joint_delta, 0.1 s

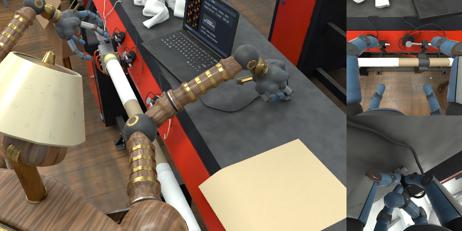R joints -36 84 62 89 102 72 167, 889 -395 1407, 51 -49 -71, 61 -38 70, 0, tips 0 -25 178, 17 -1 180, 0 -26 113, -17 1 180. L joints 56 87 -62 67 -78 77 -80, 894 446 1410, 50 -50 -71, -15 -85 50, 160, tips 0 90 179, 89 0 179, 0 -90 179, -89 0 179. Torso joints 481. Camera -247 -424 2295, 66 28 -70, 40 -92 1

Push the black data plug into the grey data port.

R499498502501501498500500t500500500i493501496m500500500r507499496 L500500500500500500500501t500500500i500500500m500499500r500500500
